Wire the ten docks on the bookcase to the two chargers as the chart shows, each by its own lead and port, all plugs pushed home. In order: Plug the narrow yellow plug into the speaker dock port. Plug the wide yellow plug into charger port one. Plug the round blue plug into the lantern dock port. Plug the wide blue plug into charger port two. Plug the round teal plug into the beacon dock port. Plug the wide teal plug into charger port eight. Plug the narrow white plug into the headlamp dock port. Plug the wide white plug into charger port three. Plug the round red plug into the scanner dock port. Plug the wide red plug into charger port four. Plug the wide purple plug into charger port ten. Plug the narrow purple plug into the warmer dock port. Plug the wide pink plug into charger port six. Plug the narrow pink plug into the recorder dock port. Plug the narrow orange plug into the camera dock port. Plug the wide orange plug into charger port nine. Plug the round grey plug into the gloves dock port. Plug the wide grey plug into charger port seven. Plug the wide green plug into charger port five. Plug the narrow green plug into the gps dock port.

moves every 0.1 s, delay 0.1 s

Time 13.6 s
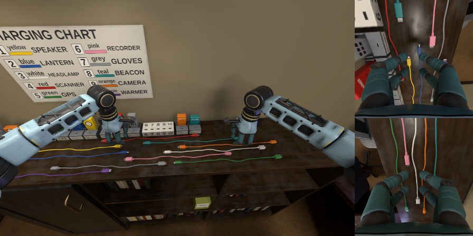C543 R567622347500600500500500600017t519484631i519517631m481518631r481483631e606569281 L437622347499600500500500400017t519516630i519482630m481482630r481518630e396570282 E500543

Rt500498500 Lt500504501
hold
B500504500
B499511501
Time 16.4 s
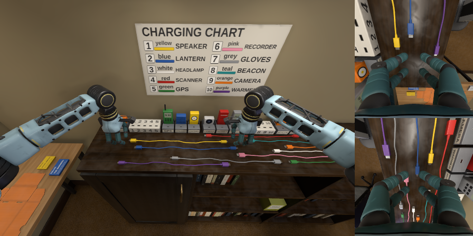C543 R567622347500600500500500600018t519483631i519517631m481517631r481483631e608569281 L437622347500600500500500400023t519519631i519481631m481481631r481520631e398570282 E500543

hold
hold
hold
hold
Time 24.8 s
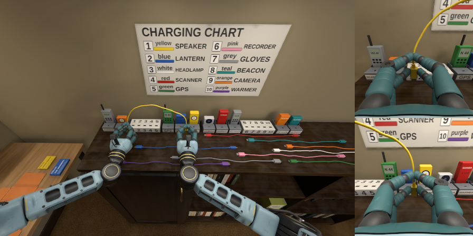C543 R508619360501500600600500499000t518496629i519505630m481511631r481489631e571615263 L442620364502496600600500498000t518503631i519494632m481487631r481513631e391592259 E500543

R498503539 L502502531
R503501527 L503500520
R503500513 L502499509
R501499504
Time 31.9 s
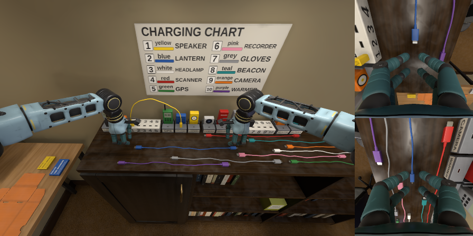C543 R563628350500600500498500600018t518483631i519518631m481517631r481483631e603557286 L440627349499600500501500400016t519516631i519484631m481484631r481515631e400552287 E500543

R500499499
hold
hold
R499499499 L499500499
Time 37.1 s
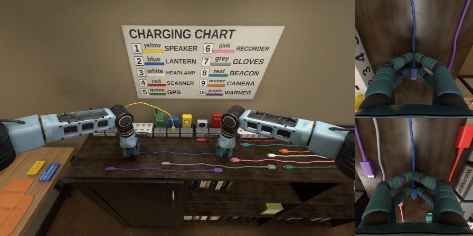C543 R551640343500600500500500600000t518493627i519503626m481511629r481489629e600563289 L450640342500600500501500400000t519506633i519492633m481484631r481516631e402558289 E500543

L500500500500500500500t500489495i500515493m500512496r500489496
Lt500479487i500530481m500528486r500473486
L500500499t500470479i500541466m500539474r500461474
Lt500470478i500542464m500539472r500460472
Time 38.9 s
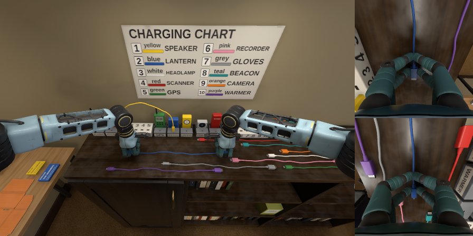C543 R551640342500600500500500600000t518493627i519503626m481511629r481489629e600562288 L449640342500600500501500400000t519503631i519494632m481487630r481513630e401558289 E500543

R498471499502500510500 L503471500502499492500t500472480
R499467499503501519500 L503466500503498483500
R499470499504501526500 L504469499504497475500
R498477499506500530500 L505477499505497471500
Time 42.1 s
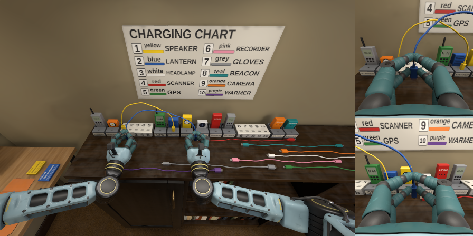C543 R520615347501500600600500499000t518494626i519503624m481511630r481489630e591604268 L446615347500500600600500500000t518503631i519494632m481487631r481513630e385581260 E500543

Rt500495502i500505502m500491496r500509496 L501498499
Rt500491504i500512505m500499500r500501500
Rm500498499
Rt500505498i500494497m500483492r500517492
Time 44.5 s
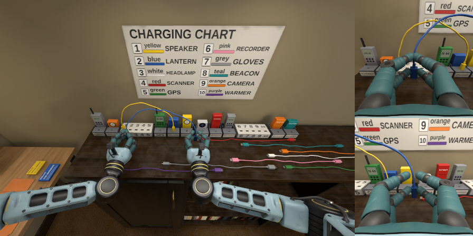C543 R520615347501500600600500499011t518485630i519512628m481513631r481487631e591604268 L446615347500500600600500500000t518503631i519494632m481487631r481513630e385581260 E500543

Rt500525485i500466476m500462473r500538473
Rt500520488i500472480r500537473
Rt500513492i500481486m500467477r500533477
Rt501507496i500489493m500474485r500526485
Rt501501500i500497499m500483492r500517492
Rt500495503i500507503m500492497r500508497
Rt500491504i500513505m500499499r500501499
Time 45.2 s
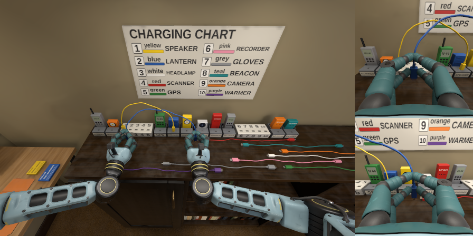C543 R520615347501500600600500499000t519492626i519504624m481512630r481489630e591604268 L446615347500500600600500500000t518503631i519494632m481487631r481513630e385581260 E500543

Rm500498499r500502499
Rt500505497i500493496m500483492r500517492
Rt500519490i500473484m500469481r500531481
Rt500524485i500466476m500463473r500537473
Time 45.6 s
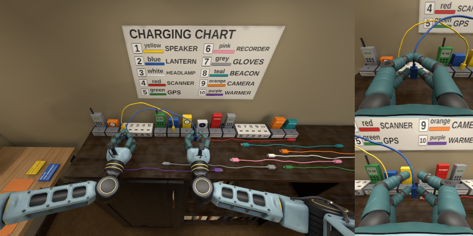C543 R520615347501500600600500499010t519486630i519513628m481513630r481488630e591604268 L446615347500500600600500500000t518503631i519494632m481487631r481513630e385581260 E500543

Rt500516490i500476483
Rt500512493i500483488m500468479r500532479
R500500499t500506497i500491494m500475486r500525486 L500500500
R493504502501500501500t500500501i500499499m500484492r500516492 L494505504501500500500
R484509508503500502500t500494503i500508504m500493497r500507497 L487511510503500500500
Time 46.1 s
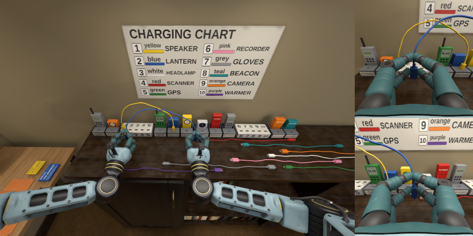C543 R519615347501500600600500499000t519493626i519503624m481512630r481489630e591604268 L446615347500500600600500500000t518503631i519494632m481487631r481513630e385581260 E500543

R480513522504500502500t500490504i500513506m500498500r500501500 L483515524503500500500
R481513536t500494502i500508504m500495498r500505498 L484516539503500500500
R488509544502500501500t500509495i500488493m500478489r500521489e474497519 L490512546e515506521
R495506543t500522488i500470480m500465477r500535477e480494519 L496506544
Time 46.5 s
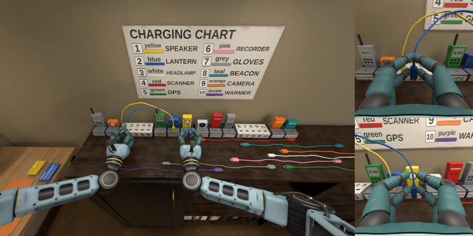C543 R513620356501496600600502499011t519485629i519513628m481513630r481487630e583606271 L440621358500496600600500500000t518503631i519494632m481487631r481513630e387583263 E500543

R501503534t500523487i500469478m500463474r500537474e487493515 L500502533
R502501523t500515492i500479486m500465476r500535476 L501500522
R502499511t500509496i500488493m500472484r500528484 L502499511
Rt500502499i500496498m500480490r500520490 L501499504
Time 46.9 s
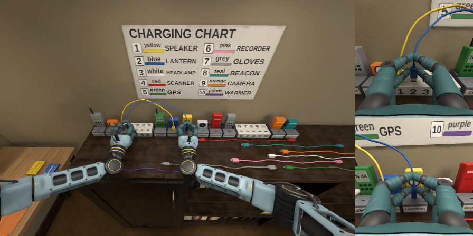C543 R512621368501495600600502499000t519493626i519503623m481511630r481489630e576604276 L439622369500496600600500500000t518503631i519494632m481487631r481513630e391584268 E500543

R501499500t500496502i500505502m500489495r500511495
Rt500490504i500514505m500499499r500501499
hold
Rt500502499i500498499m500486494r500514494
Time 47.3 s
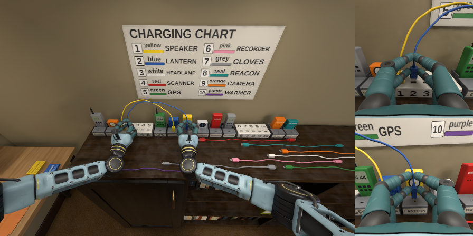C543 R512621369501496600600502499007t519487629i519510627m481513630r481487630e576604277 L439622370500496600600500500000t518503631i519494632m481487631r481513630e392585269 E500543

Rt500518492i500477488m500471484r500529484
Rt500525486i500466477m500463474r500537474 L501499498
R501499498t500519489i500473482
Rt500512494i500483489m500468480r500531480 L501499498
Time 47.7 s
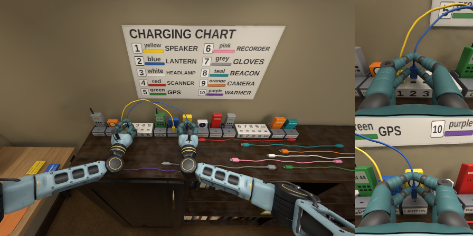C543 R512621369501496600600502499000t519493626i519503624m481511630r481489629e576604277 L439622370500496600600500500000t518503631i519494632m481487631r481513630e392585269 E500543

Rt500506497i500491495m500476487r500524487
Rt500500501i500499500m500485493r500515493
Rt500493503i500509504m500494498r500506498
Rt500491504i500513505m500498500r500501500
Ri500511504
Rt500506498i500493497m500484493r500516493
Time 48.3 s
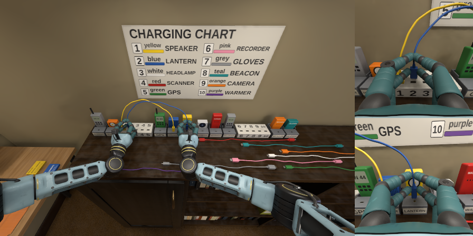C543 R512621369501496600600502499005t519488629i519509627m481513630r481488630e576604277 L439622370500496600600500500000t519503631i519494632m481487631r481513630e392585269 E500543

Rt500519490i500474485m500470482r500530482
Rt500525485i500466477m500463473r500537473
Rt500516490i500477484m500465475r500535475
Rt500509495i500486492m500472483r500528483
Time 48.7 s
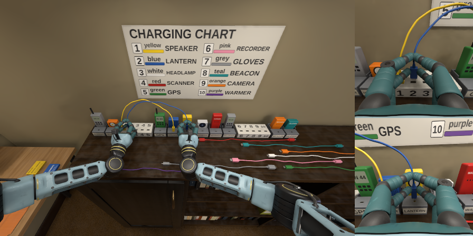C543 R512621369501496600600502499000t519493626i519503624m481512630r481489630e576604277 L439622370500496600600500500000t519503631i519494632m481487631r481513630e392585269 E500543

Rt500502499i500495498m500480490r500520490
Rt500496501i500504502m500489495r500511495
Rt500490504i500513505m500499499r500501499
hold
Rt500503499i500498499m500486494r500514494
Rt500518492i500477487m500471484r500529484
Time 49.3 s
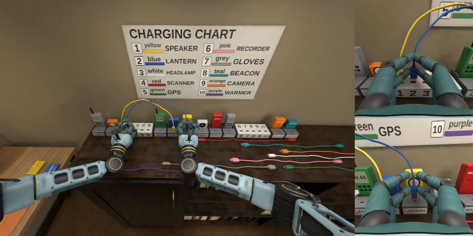C543 R512621369501496600600502499013t519484630i519513628m481513630r481487630e576604277 L439622370500496600600500500000t519503631i519494632m481487631r481513630e392585269 E500543

R501499499500500499500t500525486i500466477m500462474r500537474
R500499500t500518489i500474482m500463474
Rt500510494i500485491m500470482r500529482
Rt500504498i500493497m500478489r500521489
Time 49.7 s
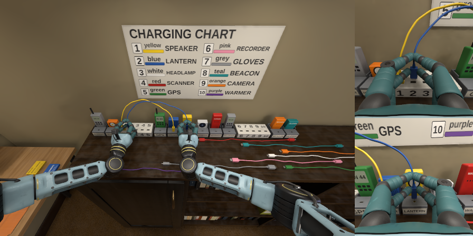C543 R512621369501496600600501499000t519493626i519503624m481511630r481489630e576604277 L439622370500496600600500500000t519503631i519494632m481487631r481513630e392585269 E500543

Rt500498501i500502501m500487494r500512494
Rt500492504i500511505m500497499r500503499
Rt500491504i500512505m500498500r500501500
Rt500499500i500501501m500490496r500511496
R501499499t500514493i500481489m500474486r500526486
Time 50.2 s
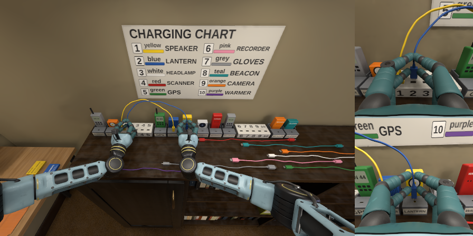C543 R512621369501496600600501499008t519487630i519511628m481513630r481487630e576604277 L439622370500496600600500500000t519503631i519494632m481487631r481513630e392585269 E500543

Rt500525485i500467476m500462473r500538473
Rt500520488i500472480m500463473
Rt500514492i500480487m500466477r500533477
Rt500508496i500489493m500473484r500526484
Rt500502500i500497499m500482491r500518491
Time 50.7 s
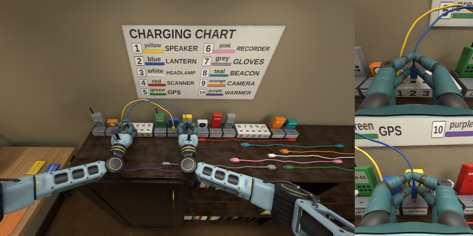C543 R512621369501496600600501499000t519493626i519503624m481512630r481489630e576604277 L439622370500496600600500500000t519503631i519494632m481487631r481513630e392585269 E500543

Rt500495502i500506502m500491496r500509496
Rt500491504i500513505m500498499r500501500
Rm500498499
Rt500505498i500494497m500483492r500517492
Rt500519490i500474485m500469481r500531481
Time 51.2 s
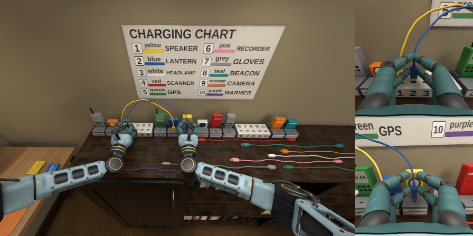C543 R512621369501496600600501499012t519485630i519514628m481513630r481487631e576604277 L439622370500496600600500500000t519503631i519494632m481487631r481513630e392585269 E500543

Rt500524485i500466477m500463473r500537473
Rt500516490i500476483m500463474
Rt500510494i500485490m500470481r500530481
Rt500504498i500493496m500478488r500522488
Rt500498501i500502501m500486494r500513494
Rt500492504i500511505m500496499r500504499
Rt500491504i500513506m500498500r500501500
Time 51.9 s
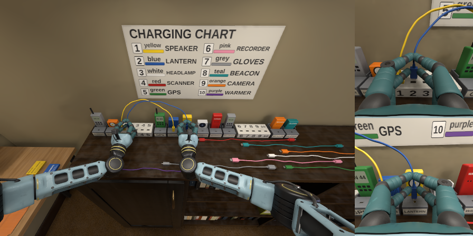C543 R512621369501496600600501499000t519492627i519504624m481512630r481489630e576604277 L439622370500496600600500500000t519503631i519494632m481487631r481513630e392585269 E500543

Rt500498501i500503502m500491497r500509497
Rt500513494i500483491m500475487r500525487
Rt500524486i500467477m500463474r500537474
Rt500521488i500471479m500463473r500537473
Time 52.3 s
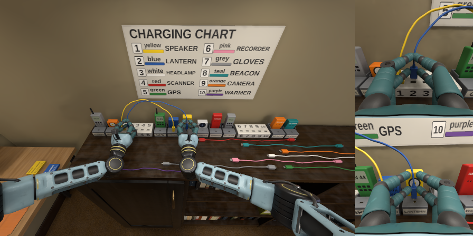C543 R512621369501496600600501499003t519489628i519508627m481512630r481488630e576604277 L439622370500496600600500500000t519503631i519494632m481487631r481513630e392585269 E500543

Rt500514492i500480486m500466476r500534476
Rt500508496i500489493m500474484r500526484
Rt500501500i500497499m500482491r500518491
Rt500495502i500506503m500491496r500509496
Rt500490504i500513505m500499499r500501499
Rt500492503m500498499r500502499
Rt500505498i500493497m500483492r500517492
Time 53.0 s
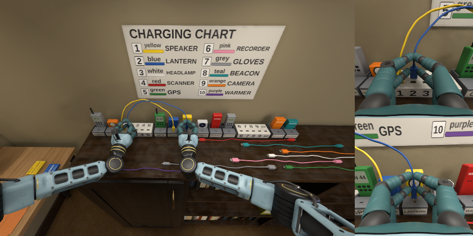C543 R512621369501496600600501499003t519488628i519508626m481513630r481488630e576604277 L439622370500496600600500500000t519503631i519494632m481487631r481513630e392585269 E500543

Rt500520490i500474484m500469481r500531481
Rt500525486i500466477m500463474r500537474
Rt500517490i500476483
Rt500510494i500485490m500470481r500530481
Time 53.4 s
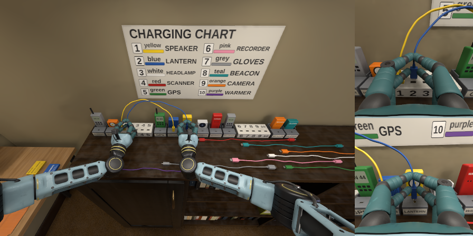C543 R512621369501496600600501499000t519493626i519503624m481511630r481489630e576604277 L439622370500496600600500500000t519503631i519494632m481487631r481513630e392585269 E500543

Rt500504498i500493496m500478488r500522488
Rt500498501i500502501m500486494r500514494
Rt500492504i500511505m500496499r500504499
Rt500491503i500513505m500498499r500502499
Rt500498501i500504502m500491497r500509497
Rt500513494i500483491m500475487r500525487
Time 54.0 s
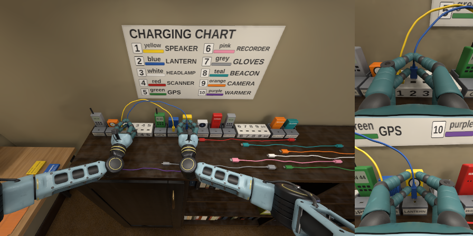C543 R512621369501496600600501499011t519485630i519512628m481513630r481487630e576604277 L439622370500496600600500500000t519503631i519494632m481487631r481513630e392585269 E500543

Rt500524486i500467478m500463474r500537474
Rt500521487m500463473r500537473
Rt500514492i500480486m500466477r500534477
Rt500507496i500488493m500474484r500526484
Rt500501500i500497498m500482491r500518491
Rt500495503i500506503m500491496r500509496
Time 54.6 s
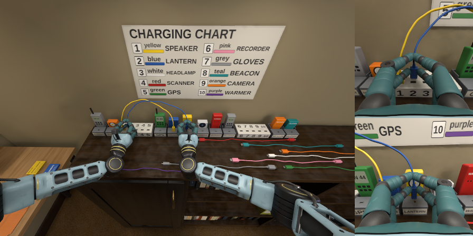C543 R512621369501496600600501499000t519493626i519503624m481511630r481489630e576604277 L439622370500496600600500500000t519503631i519494632m481487631r481513630e392585269 E500543

Rt500491504i500513505m500499499r500501499
Rm500498499r500502499
Rt500505497i500494497m500483492r500517492
Rt500519490i500474485m500469481r500531481
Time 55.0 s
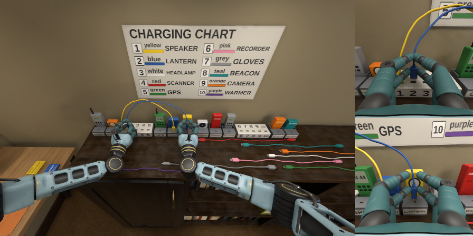C543 R512621369501496600600501499012t519485630i519513628m481513630r481487630e576604277 L439622370500496600600500500000t519503631i519494632m481487631r481513630e392585269 E500543

Rt500524486i500467477m500463474r500537474
Rt500516491i500477484m500464475r500536475
Rt500509495i500486491m500471482r500529482
Rt500503499i500495497m500479489r500521489
Rt500497502i500503502m500488495r500512495
Rt500491504i500512505m500498499r500502499
Rt500491504i500512505m500498500r500502500
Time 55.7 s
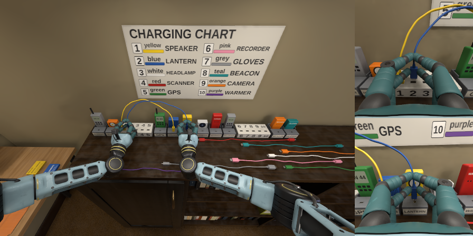C543 R512621369501496600600501499000t519492627i519504624m481512630r481488630e576604277 L439622370500496600600500500000t519503631i519494632m481487631r481513630e392585269 E500543

Rt500502499i500498499m500486494r500514494
Rt500517491i500478487m500471483r500529483
Rt500525486i500467477m500462473r500537473
Rt500518490i500474482m500463474
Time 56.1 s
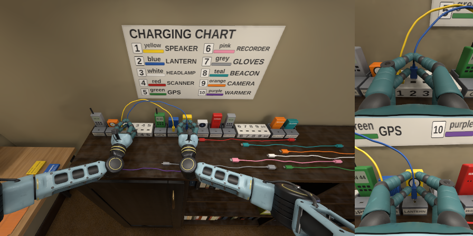C543 R512621369501496600600501499000t519492627i519506625m481512630r481488630e576604277 L439622370500496600600500500000t519503631i519494632m481487631r481513630e392585269 E500543

Rt500510495i500485491m500471482r500529482
Rt500504499i500493497m500479489r500521489
Rt500498501i500502501m500487494r500513494
Rt500492504i500511505m500497499r500503499
Rt500491504i500512505m500498500r500502500
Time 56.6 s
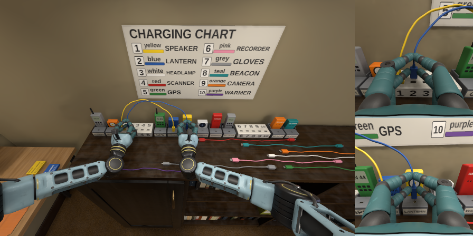C543 R512621369501496600600501499000t519491627i519505625m481512630r481488630e576604277 L439622370500496600600500500000t519503631i519494632m481487631r481513630e392585269 E500543

Rt500499501i500501501m500490496r500510496
Rt500514492i500481489m500474485r500526485
Rt500525485i500467476m500462473r500538473
Rt500520488i500472480
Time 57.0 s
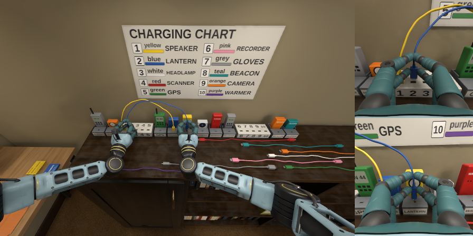C543 R512621369501496600600501499000t519493627i519504625m481512630r481489630e576604277 L439622370500496600600500500000t519503631i519494632m481487631r481513630e392585269 E500543

Rt500513493i500481487m500467478r500533478
Rt500507497i500489494m500474485r500525485
Rt500501500i500498499m500483492r500517492
Rt500495502i500507503m500492497r500508497
Rt500491504i500513505m500499500r500501500
Rm500498499r500502499
Rt500506497i500491496m500481491r500519491
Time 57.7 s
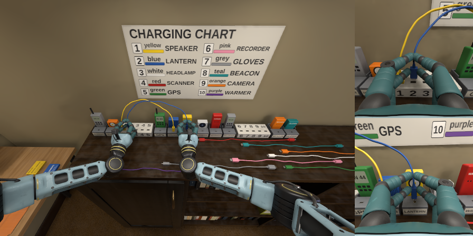C543 R512621369501496600600501499003t519489628i519508626m481513630r481488630e576604277 L439622370500496600600500500000t519503631i519494632m481487631r481513630e392585269 E500543

Rt500520489i500472483m500467479r500533479
Rt500524486i500467477m500463473r500537473
Rt500516490i500477483
R501500499t500510495i500486491m500471482r500529482
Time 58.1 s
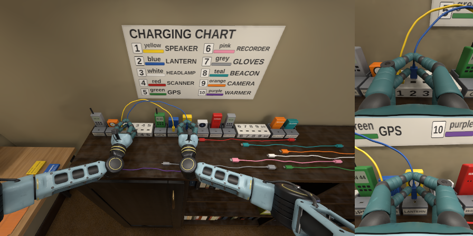C543 R512621369501496600600501499000t519493626i519503624m481511630r481489630e576604277 L439622370500496600600500500000t519503631i519494632m481487631r481513630e392585269 E500543

R502502501t500504499i500494497m500479489r500521489
R502503502t500498501i500503501m500487494r500513494
R502504501t500491504i500512505m500497499r500503499
R501504500t500491504i500513505m500498500r500502500
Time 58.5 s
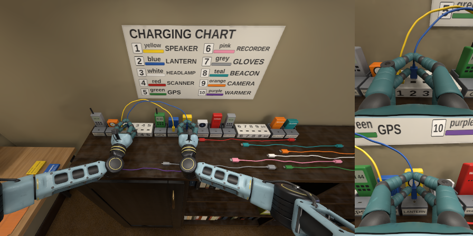C543 R512622370501496600600501499000t519491627i519505625m481512630r481488630e576604277 L439622370500496600600500500000t519503631i519494632m481487631r481513630e392585269 E500543

R501503499t500496502i500506503m500494498r500505498
R501502498t500512495i500485493m500478489r500522489
R501502497t500523487i500468480m500465477r500535477
R501503496t500523486i500468478m500463473r500537473
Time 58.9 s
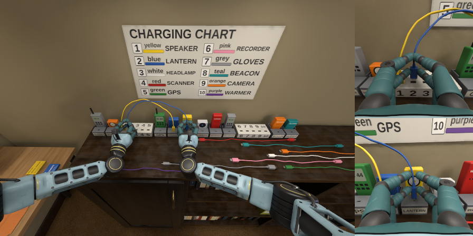C543 R512623370501496600600501499000t519492627i519506626m481512630r481488630e575604277 L439622370500496600600500500000t519503631i519494632m481487631r481513630e392585269 E500543

R501503496499500500500t500515491i500478484m500465475r500535475
R501503496t500508495i500486491m500472483r500528483
Rt500502499i500495497m500480490r500520490
Rt500496502i500504502m500489495r500511495
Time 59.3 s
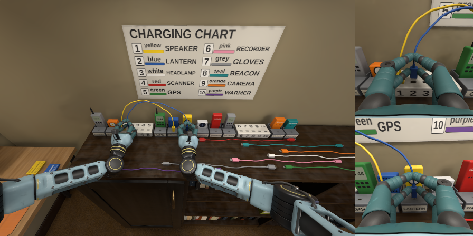C543 R512623369501496600600501499000t519493626i519503624m481511630r481489630e575605277 L439622370500496600600500500000t519503631i519494632m481487631r481513630e392585269 E500543

Rt500491504i500513505m500499499r500501499
Rr500502499
Rt500502499i500497499m500486494r500514494
Rt500517491i500477486m500471483r500529483
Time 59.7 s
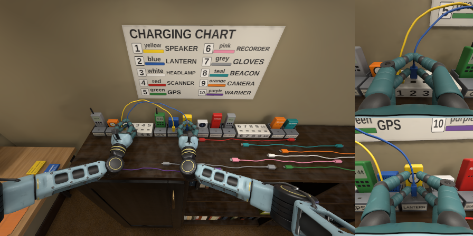C543 R512624369501496600600501499012t519485630i519513628m481513630r481487630e575605277 L439622370500496600600500500000t519503631i519494632m481487631r481513630e392585269 E500543

Rt500525485i500466476m500463473r500537473
Rt500518489i500475482m500464474
Rt500513493i500482488m500467478r500533478
Rt500507497i500490494m500475486r500525486
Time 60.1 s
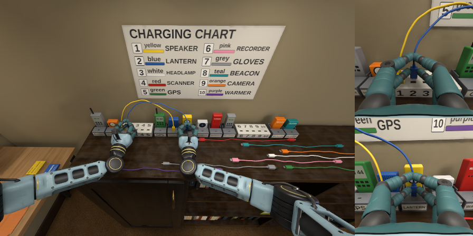C543 R512624369501496600600501499000t519493626i519503623m481511630r481489630e575605276 L439622370500496600600500500000t519503631i519494632m481487631r481513630e392585269 E500543

Rt500501500i500498499m500483492r500517492
Rt500494503i500507504m500492497r500508497
Rt500490504i500513506m500499500r500502500
Rt500492503
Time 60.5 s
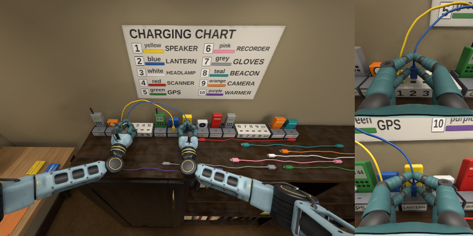C543 R512624369501496600600501499000t519490628i519506626m481512630r481488630e575605276 L439622370500496600600500500000t518503631i519494632m481487631r481513630e392585269 E500543

Rt500507497i500491495m500481491r500519491
Rt500521489i500472482m500467479r500533479
Rt500524486i500467476m500463473r500537473
Rt500516490i500477483
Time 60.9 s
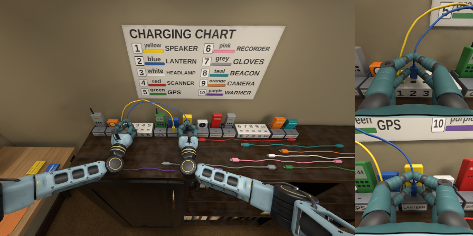C543 R512624369501496600600501499000t519493626i519503624m481511630r481489630e575605276 L439622370500496600600500500000t519503631i519494632m481487631r481513630e392585269 E500543

Rt500510495i500486491m500471482r500529481
Rt500503499i500494497m500479489r500522489
Rt500497501i500503501m500487494r500513494
Rt500491504i500512505m500497499r500503499
Rt500491503i500513505m500498499r500502499
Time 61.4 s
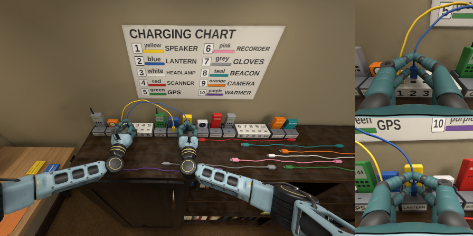C543 R512624369501496600600501499000t519492627i519504624m481512630r481488630e575605276 L439622370500496600600500500000t518503631i519494632m481487631r481513630e392585269 E500543

Rt500499501i500502502m500490496r500511496
Rt500515493i500481490m500474486r500526486
Rt500525486i500466477m500462474r500538473
Ri500471480
